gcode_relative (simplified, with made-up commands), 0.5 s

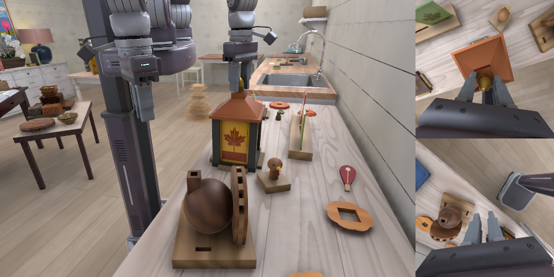R 96 -439 243, 1 0 -100, -61 80 -1, 18. L 312 -216 252, 0 1 -100, -70 -71 -1, 38. Base. Camera 275 -907 406, -8 90 -43, 100 8 -3

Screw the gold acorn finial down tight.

T2 G91 G1 X-0.3 Y-0.1 Z0.5 A-0.1 B-0.4 C47.1 S37.8
